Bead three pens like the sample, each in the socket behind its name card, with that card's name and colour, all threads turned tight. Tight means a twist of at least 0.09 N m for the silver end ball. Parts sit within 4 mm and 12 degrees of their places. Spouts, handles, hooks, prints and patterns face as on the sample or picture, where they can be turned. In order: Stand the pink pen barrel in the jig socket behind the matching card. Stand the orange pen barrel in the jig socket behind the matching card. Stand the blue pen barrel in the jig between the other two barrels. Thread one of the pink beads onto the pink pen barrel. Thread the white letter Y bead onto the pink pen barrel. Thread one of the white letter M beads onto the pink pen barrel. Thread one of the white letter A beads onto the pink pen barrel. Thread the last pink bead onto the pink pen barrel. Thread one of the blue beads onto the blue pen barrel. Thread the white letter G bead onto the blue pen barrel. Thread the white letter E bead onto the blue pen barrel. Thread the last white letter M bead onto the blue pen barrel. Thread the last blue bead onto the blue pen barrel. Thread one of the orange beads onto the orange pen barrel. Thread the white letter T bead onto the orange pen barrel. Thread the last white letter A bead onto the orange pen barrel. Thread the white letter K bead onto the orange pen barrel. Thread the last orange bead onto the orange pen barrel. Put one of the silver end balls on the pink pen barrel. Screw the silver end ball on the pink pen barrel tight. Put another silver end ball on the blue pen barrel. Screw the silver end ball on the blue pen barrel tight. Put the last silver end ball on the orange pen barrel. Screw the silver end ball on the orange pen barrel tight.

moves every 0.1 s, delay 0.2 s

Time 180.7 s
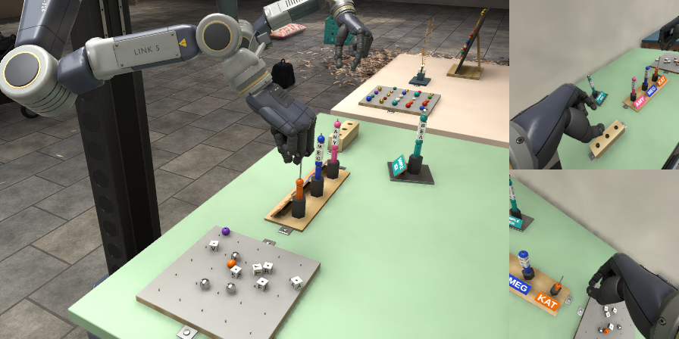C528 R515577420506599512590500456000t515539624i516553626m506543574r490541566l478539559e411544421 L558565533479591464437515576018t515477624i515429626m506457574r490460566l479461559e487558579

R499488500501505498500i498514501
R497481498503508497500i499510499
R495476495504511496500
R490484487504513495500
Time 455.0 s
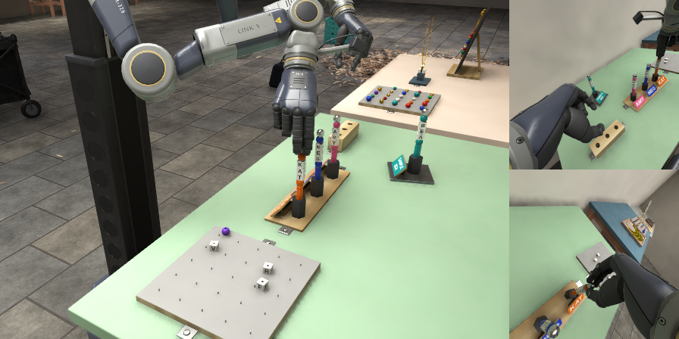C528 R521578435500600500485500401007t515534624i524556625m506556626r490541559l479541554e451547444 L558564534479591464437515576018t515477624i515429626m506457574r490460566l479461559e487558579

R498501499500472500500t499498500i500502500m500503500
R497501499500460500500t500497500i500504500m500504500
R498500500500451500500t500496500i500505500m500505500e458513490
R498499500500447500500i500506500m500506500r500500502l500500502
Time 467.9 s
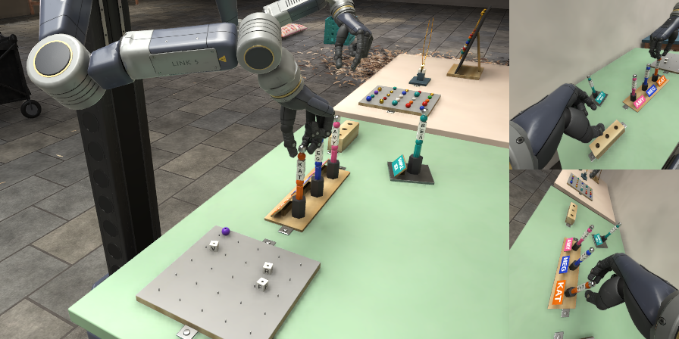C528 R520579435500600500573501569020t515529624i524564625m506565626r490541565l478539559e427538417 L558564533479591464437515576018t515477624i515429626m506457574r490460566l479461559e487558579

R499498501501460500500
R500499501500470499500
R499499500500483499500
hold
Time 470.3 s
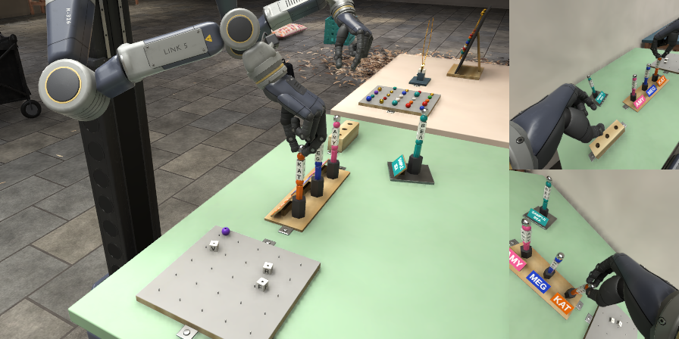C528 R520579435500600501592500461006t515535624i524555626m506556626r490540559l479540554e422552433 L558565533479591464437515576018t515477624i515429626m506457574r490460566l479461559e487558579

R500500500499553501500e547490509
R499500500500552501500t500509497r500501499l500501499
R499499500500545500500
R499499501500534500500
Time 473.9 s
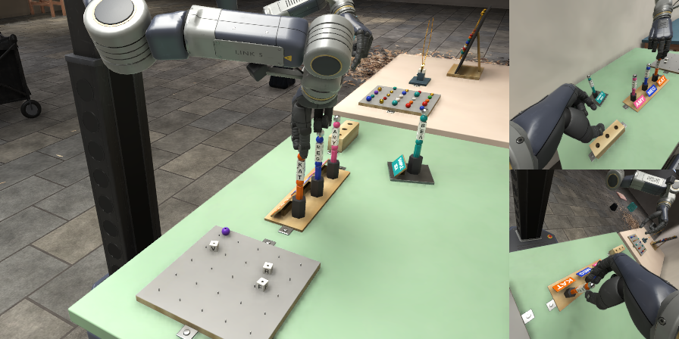C528 R521579435500600500499500600021t515529625i524564626m506564626r490540566l479539559e449524416 L558565534479591464437515576018t515477624i515429626m506457574r490460566l479461559e487558579

R499500500500502500500i499493499m501494499
R499499500500503500500t500505500i499493499m500494499
R499499500500505500500t500505500i500494500m500494500
R498499500500515500500t501503499i500499500m500499500
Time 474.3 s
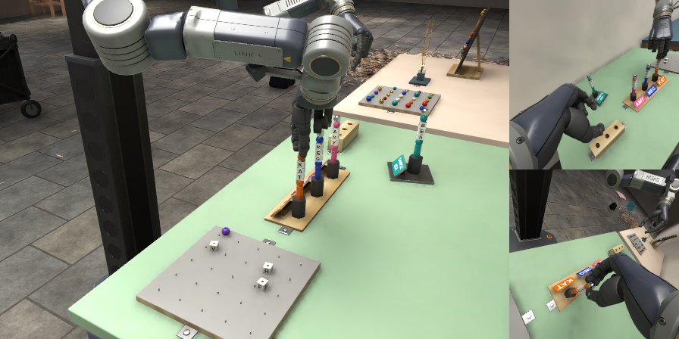C528 R521579435500600500500500600010t515534625i524558626m506559626r490540566l479539559e449524416 L558565533479591464437515576018t515477624i515429626m506457574r490460566l479461559e487558579

R498500500500527500500t501508497i499498498m500498498r500500498l500500499
R498500500500540500500t501511496i499498498m500497497r500500497l501500497e462521496
R498500500500549500500t501509497i499497498
R498499501500552500500t501509498i499494499m500494498r500500497l501501497
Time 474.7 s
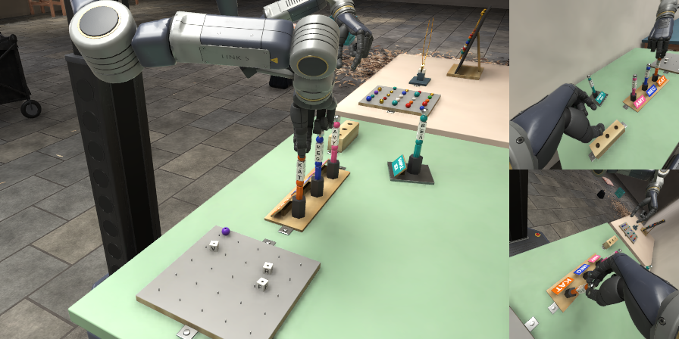C528 R521579435500600500523500597007t515535625i524556626m506557626r490540565l479539559e442528415 L558565534479591464437515576018t515477624i515429626m506457574r490460566l479461559e487558579

R498499502500553500500r500500497
R499499502500552499500l500500498
R499499501500551499500r500501497l500500498
R500500501500552500500
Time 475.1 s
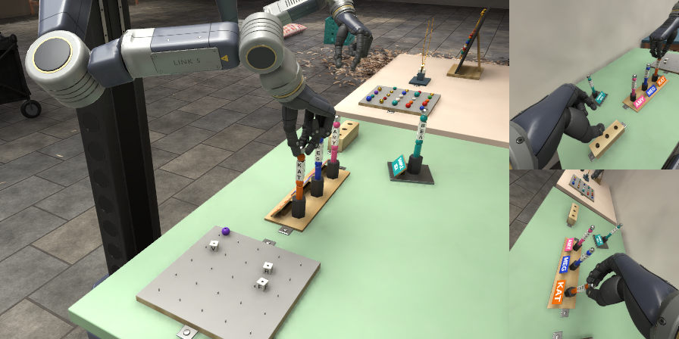C528 R520579435499600500583501555006t515535625i524556626m507557626r490540561l479540555e424539417 L558564533479591464437515576018t515477624i515429626m506457574r490460566l479461559e487558579

R500500501500553500500t502510497r500501497l500501498e505519526
R499500500500553500500
R499500500499553501500
R499500500499554501500r500501498l500501499e536502514
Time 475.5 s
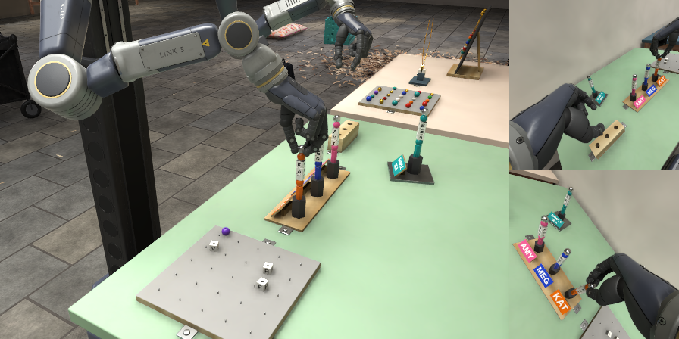C528 R520579435500600501596500472006t515535625i524556626m507557626r490541558l478540553e421551431 L558564533479591464437515576018t515477624i515429626m506457574r490460566l479461559e487558580

R499500500499554501500
R499500499500554501500
R500500500500553501500e548486512
R499499501499545501500
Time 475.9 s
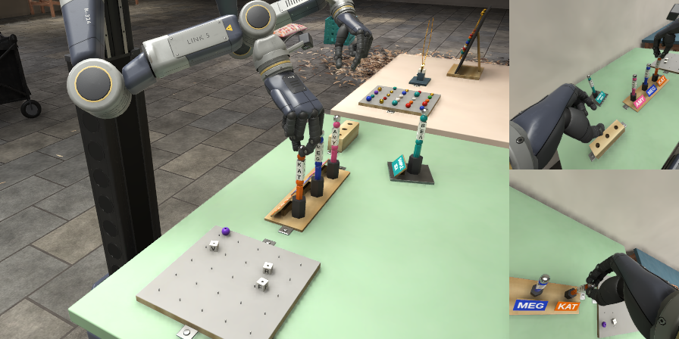C528 R520579435500600500555500417006t515535625i524556626m507557626r490542556l478541552e433551436 L558565534479591464436515576018t515477624i515429626m506457574r490460566l479461559e487558580

R499499501499535501500
R499499500500521500500
R498499500500508500500
hold
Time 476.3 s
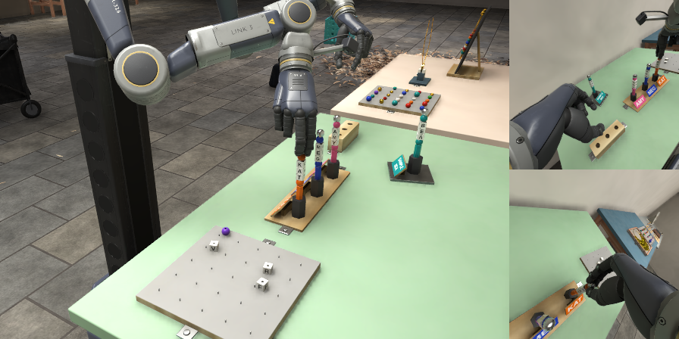C528 R521579435500600500492500400006t515535625i524556626m507557626r490542556l478541551e450546441 L559565534479591464437515576018t515477624i515429626m506457574r490460566l479461559e487558579

hold
R499499500500498500500t501508497i499496498m499496498r500501500
R499499500500496500500t500503499i500498499m500499499
R499500499500487500500t500499500i500501500m500501500r500499500
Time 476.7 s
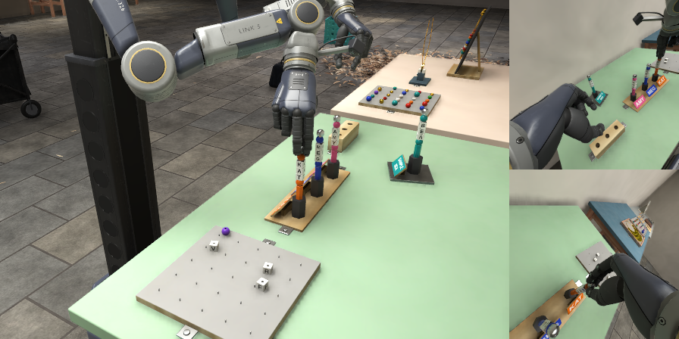C528 R521579435500600500485500401006t515535625i524556626m507557626r490542556l478541551e451546442 L558565534479591464437515576018t515477624i515429626m506457574r490460566l479461559e487558579

R499500499500475500500t500498500i500502500m500502500r500499500
R498499499500464500500t500497500i500503500m500503500e470509486
R497499500501457500500t500496500i500504500m500504500
R497500500501453500500t500494500i499508500m500506500r500498502l500499503
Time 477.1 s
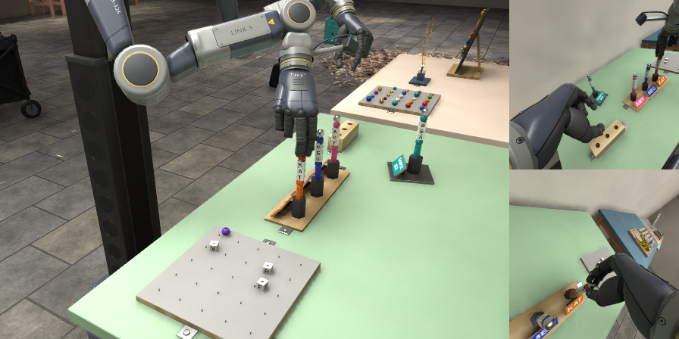C528 R521579435500600500505500400009t515534625i524557626m507558626r490542556l478541551e447548440 L559565534479591464437515576018t515477624i515429626m506457574r490460566l479461559e487558579

R498500500500452500500t500497500i499506500r500499506e460507490
R499499500500453499500r500500505
R499499500500453499500r500500503l501498503e470498486
R499500500500452500500r500500502l501498503
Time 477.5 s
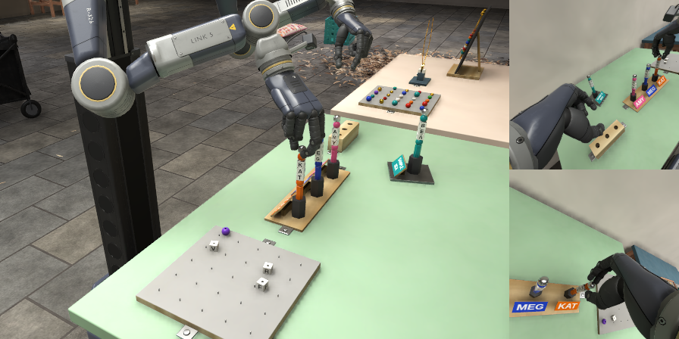C528 R520579435499600500567501426021t515528625i524564626m506564626r490540559l478540554e430552435 L558564533479591464437515576018t515477624i515429626m506457574r490460566l479461559e487558579

R498500499500452500500r500500502l501499503
R498500499500453500500r500500502
R499499499501453500500r500500502l500500502
R499499499501452500500i500499500r500500502
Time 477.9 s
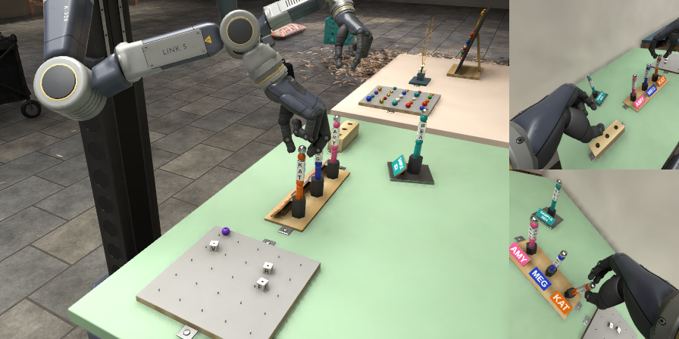C528 R520579435500600500599500487022t515528625i524565626m506565626r490541563l479539557e420549427 L558565533479591464436515576018t515477624i515429626m506457574r490460566l479461559e487558580

R499499499501452500500
R500499499500452500500
R500499500500452500500
R500498501501452500500
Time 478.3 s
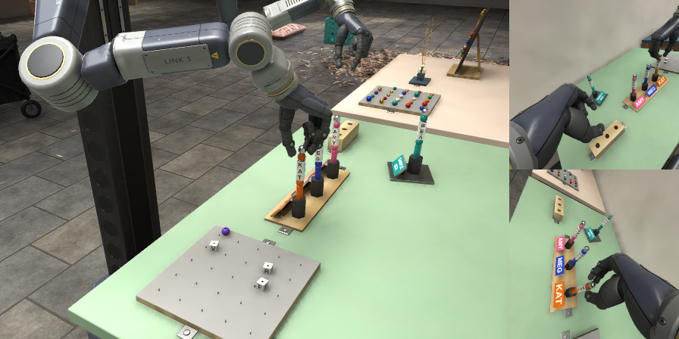C528 R520579435500600500584501555021t515528625i524564626m506565626r490541565l479539559e424539417 L558564533479591464437515576018t515477624i515429626m506457574r490460566l479461559e487558579

R500498501501454500500e545472498
R500499501500460499500
R499499500500469499500
R499499500500483500500
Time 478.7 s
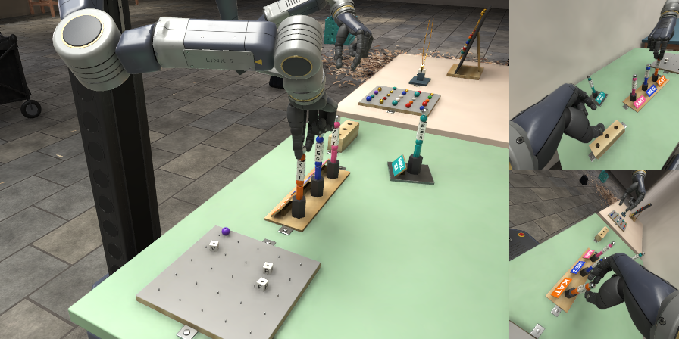C528 R520579435499600500528500596021t515528625i524564626m506565626r490541566l479539559e441528414 L558564533479591464437515576018t515477624i515429626m506457574r490460566l479461559e487558579

hold
hold
R498500500500500500500
hold
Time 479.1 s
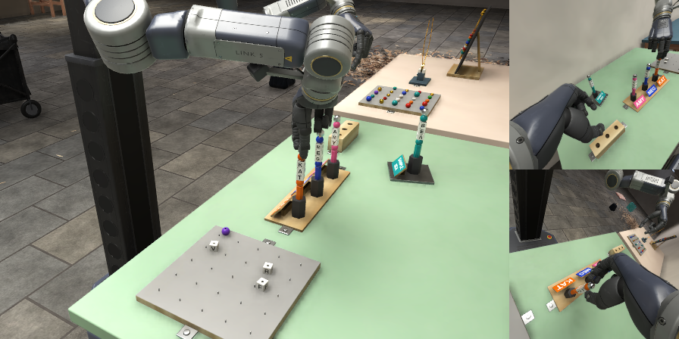C528 R521579435500600500499500600021t515528625i524564626m506565626r490541566l479539559e449523416 L558565534479591464437515576018t515477624i515429626m506457574r490460566l479461559e487558579

hold
R499499501500501500500t500506500i500495500m500495500
R498499500500502500500i500494500m500494500
R498500500499503500500t500506500i500493500m500494500
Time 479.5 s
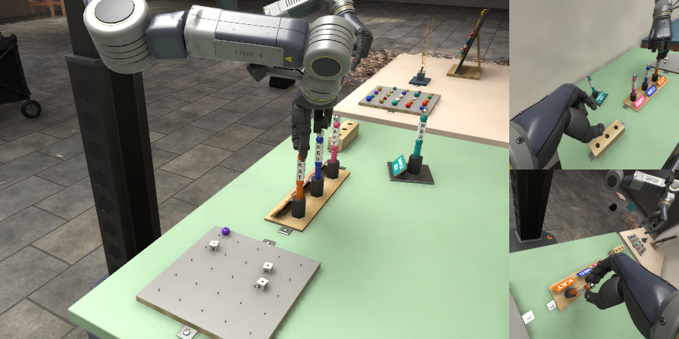C528 R521579435500600500500500600019t515530625i524563626m506564626r490541566l479539559e449524416 L558565533479591464437515576018t515477624i515429626m506457574r490460566l479461559e487558579

R499500500499505500500t500506500i500493500m500494500
R499499500500515500500t500504500i500493500m500494500
R498499500500527499500t500503499i500497499m500498499e473514494
R498500500500539499500t501508497i499497498m500497498r500500499
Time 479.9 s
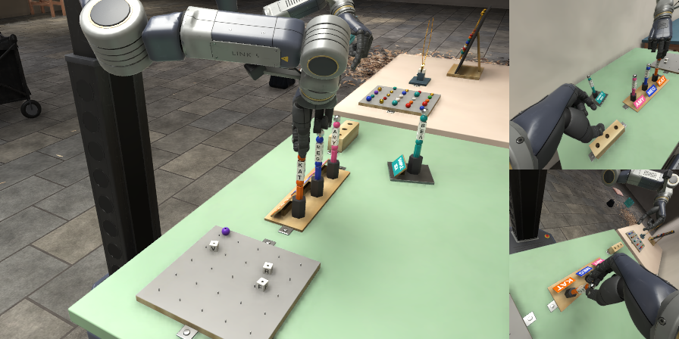C528 R521579435499600500511500599008t515534626i524556627m507558627r490541566l479539559e446526415 L558565534479591464437515576018t515477624i515429626m506457574r490460566l479461559e487558579

R498500500500548500500t502513496i499497498m499496497r500500497l501501497
R498500501500553500500t502512496e456524505
R498500501500553500500t502510497i499495498r500500497
R499499502500552500500m500495498r500500497l500500498
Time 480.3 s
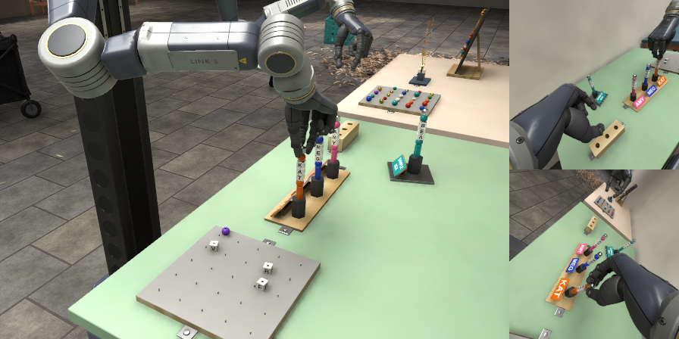C528 R520579435499600499571501570006t515536625i524556626m506558626r490541563l479539557e428535415 L558564533479591464437515576018t515477624i515429626m506457574r490460566l479461559e487558579

R500499502500551499500l500500498
R500499501500552499500t501509497r500500497l500501498
R499499500500553500500
R499499500500553500500r499501497l500501498
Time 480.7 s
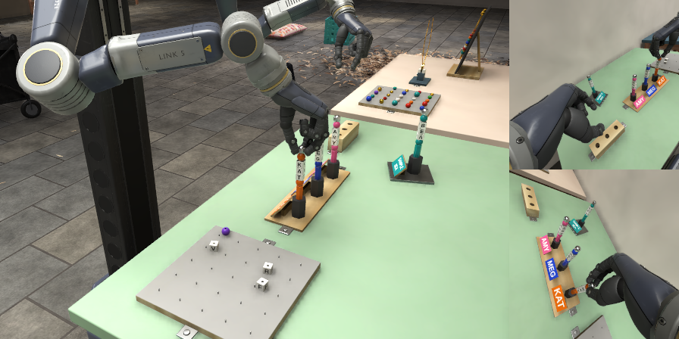C528 R520579435500600500600500501006t515536624i524556626m506558626r491541560l479540554e419545423 L558565533479591464437515576018t515477624i515429626m506457574r490460566l479461559e487558579

R500500500499554500500e526511522
R500500500499554501500
R499500500500554501500r500501498l500501498
R499500499500554501500e547491511
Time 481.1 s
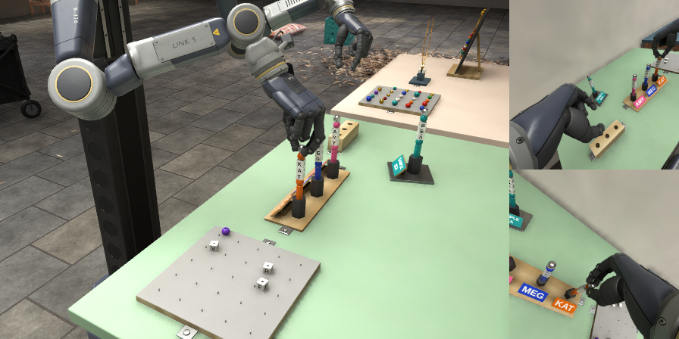C528 R521579435501600500578500437006t515536624i524555626m506558626r490541557l478541552e424551432 L558564534479591464437515576018t515477624i515429626m506457574r490460566l479461559e487558579

R499500500499553501500
R499499500499545501500
R499499501500535501500
R499499500500521500500
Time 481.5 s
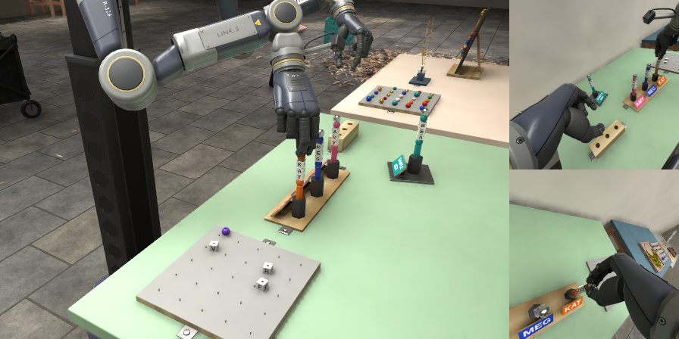C528 R521579435500600500511500401006t515536624i524555626m506558626r490542556l478542551e443548438 L558565533479591464437515576018t515477624i515429626m506457574r490460566l479461559e487558579

R498499500500508500500
hold
hold
R499500500500498500500t501507498i499496499m500496498r500501500
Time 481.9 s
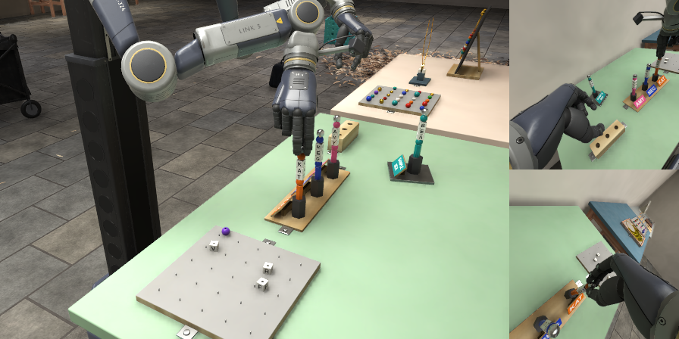C528 R521579435500600500485500401006t515536624i524555626m506558626r490542556l478542551e451546442 L558565534479591464437515576018t515477624i515429626m506457574r490460566l479461559e487558579

R499500500500496500500t500503499i500499499m500498499
R499500500500487500500t500499500i500501500m500501500r500499500e490502492
R498500500500475500500t500498500i500502500m500502500r500499500
R498499499500464500500t500497500i500503500m500503500
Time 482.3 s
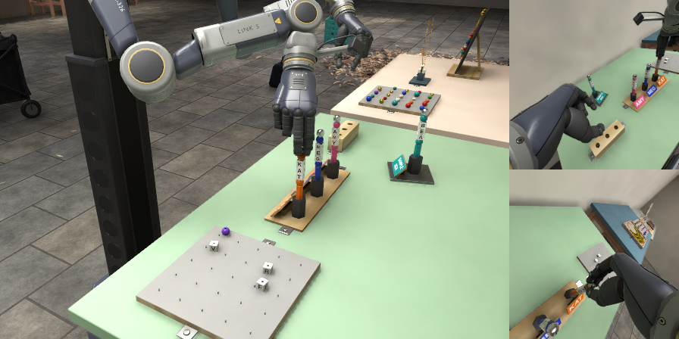C528 R521579435500600500490500401007t515535624i524556625m506558626r490543556l478542551e451546442 L558565534479591464437515576018t515477624i515429626m506457574r490460566l479461559e487558579

R498499499500457500500t500496500i500504500m500504500
R498499500500453500500t500495500i500507500m500505500r500499504l500499501e460508487
R498500500500452500500t500497500r500499503l501498505
R498500500500453500500r500499507l500499504e464502488
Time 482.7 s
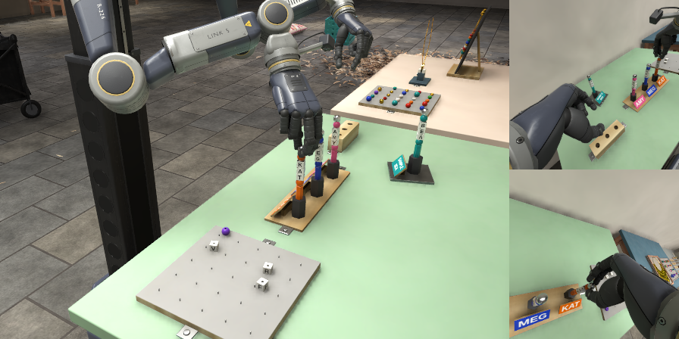C528 R521579435500600500544500410015t515531625i524560626m506562626r490542556l478542551e439550437 L558565534479591464437515576018t515477624i515429626m506457574r490460566l479461559e487558579

R498500500501453500500i499501500l501499506
R499499499501452500500r500500503
R499499499500452499500r500500502l501499504e484484474
R499499499500453499500r500500502l500500502
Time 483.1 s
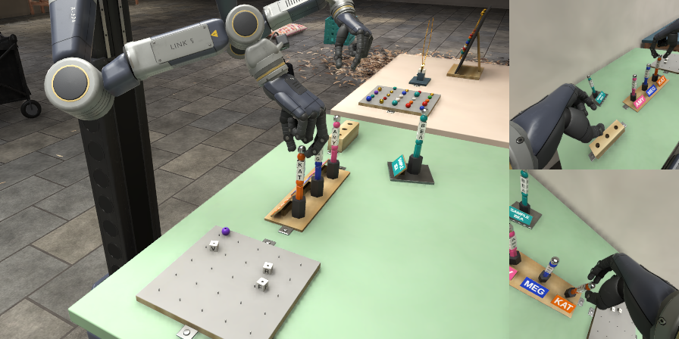C528 R520579435499600500595501470021t515529625i524565626m506565626r490540563l479539558e421549429 L558565533479591464437515576018t515477624i515429626m506457574r490460566l479461559e487558579

R498500498500453500500l500500501
R499500499501453500500r500500502
R499499499501452500500r500500501
R500498499500452500500
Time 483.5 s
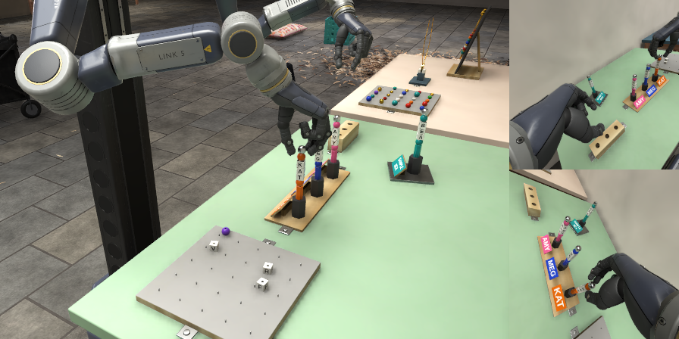C528 R520579435500600499595500531021t515529625i523565626m506565626r490540565l479539559e420542420 L558564533479591464437515576018t515477624i515429626m506457574r490460566l479461559e487558580

R500498500500452500500
R500499501500452500500
R500499501501453500500
R500498501501460500500
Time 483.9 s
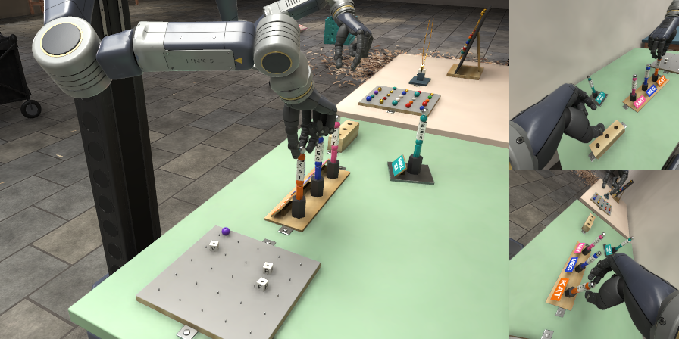C528 R520579435500600499544501590021t515529625i523565626m506565626r490540566l479539559e436530413 L558564533479591464437515576018t515477624i515429626m506457574r490460566l479461559e487558579

R499498501500470500500
R499499500500483499500
Re508494501
hold
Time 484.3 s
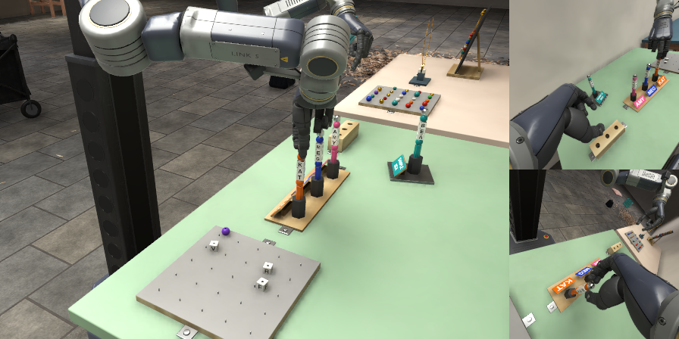C528 R521579435500600500501500600021t515529625i523565626m506565626r490540566l479539559e448524415 L558565533479591464437515576018t515477624i515429626m506457574r490460566l479461559e487558579

hold
R498500500499501500500t500505500i500495500m500495500
R498500501499502500500t500506500m500494500
R499500501500503500500i500494500m500494500
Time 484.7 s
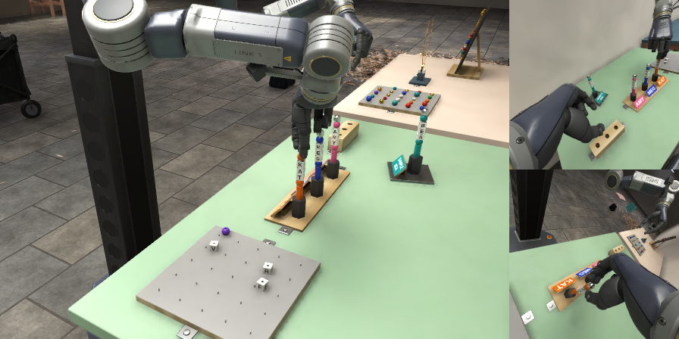C528 R521579435500600500499500600021t515529625i523564626m506564626r490540566l479539559e449523415 L558564533479591464437515576018t515477624i515429626m506457574r490460566l479461559e487558579

R499499500500505500500t500505500i500494500m500494500
R498499500500515500500t500505500i500494500m500494500
R498500500500527500500t500502499i500498499m500498499
R498500500500539500500t501507498i499498499m500498498r500500499l500500499e462519495
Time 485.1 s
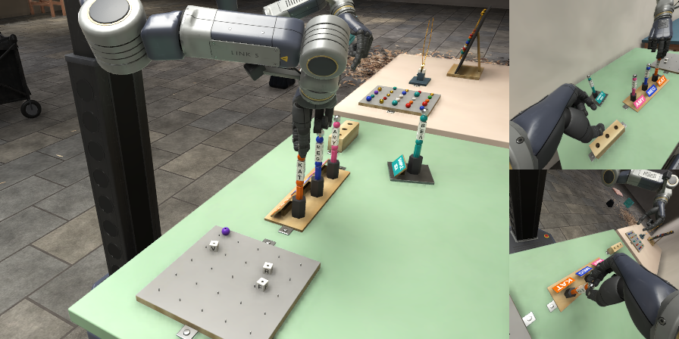C528 R521579435500600500507500600009t515534625i524558626m506557626r490540566l479539559e448524415 L558565534479591464437515576018t515477624i515429626m506457574r490460566l479461559e487558579

R498500500500548500500t502511496i499497498m499496497r500500497l500500497
R498500500500553500500l501500497
R498500501500553500500i499495498m500495498r500500497
R499499502500552500500i499494498r500500497l501501498
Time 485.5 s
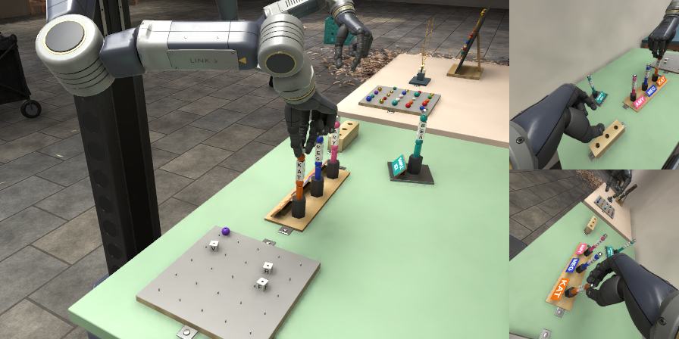C528 R520579435499600499563501577006t515536624i524557626m506557625r490540564l479539558e432532413 L558564533479591464437515576018t515477624i515429626m506457574r490460566l479461559e487558579

R500499502500551500500t501508498l500500498
R500499501500551499500r500500497l500500498
R499499500500551500500r500500497l500500498e503520525
R499499501500552500500
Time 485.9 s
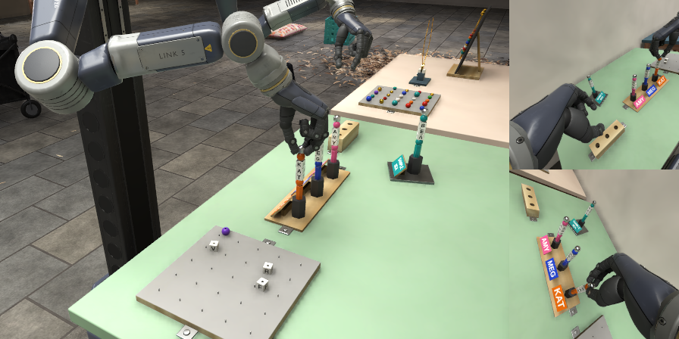C528 R520579435500600500600500502006t515535624i524557625m507557625r491540560l479540555e419545422 L558565533479591464437515576018t515477624i515429626m506457574r490460566l479461559e487558580

R499500500499553500500t501510497i499495499r500501498l500501498
R499501500499553501500e536505516
R500501500499554501500
R500500499499554501500m499495498r499501499l500501499
